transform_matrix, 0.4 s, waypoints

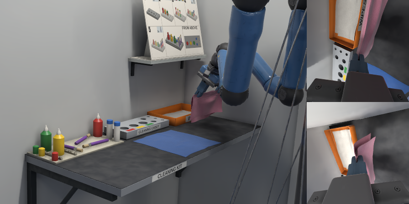R 470 -318 155, 50 2 -87, -87 -3 -50, 2. L 465 -139 159, 51 2 -86, -86 -4 -51, 2. Base. Camera -567 1476 517, 61 -77 -21, -78 -63 5
right matrix: 0.032 -0.866 0.500 0.470 -0.999 -0.027 0.017 -0.318 -0.001 -0.500 -0.866 0.155; gripper: 0.002
left matrix: 0.039 -0.862 0.505 0.465 -0.999 -0.036 0.016 -0.139 0.005 -0.505 -0.863 0.159; gripper: 0.002
base: 0.000 0.000 0.000

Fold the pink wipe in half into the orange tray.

right matrix: 0.034 -0.708 0.705 0.525 -0.999 -0.025 0.023 -0.327 0.001 -0.705 -0.709 0.164; gripper: 0.003
left matrix: 0.034 -0.708 0.705 0.520 -0.999 -0.026 0.023 -0.147 0.002 -0.705 -0.709 0.171; gripper: 0.000
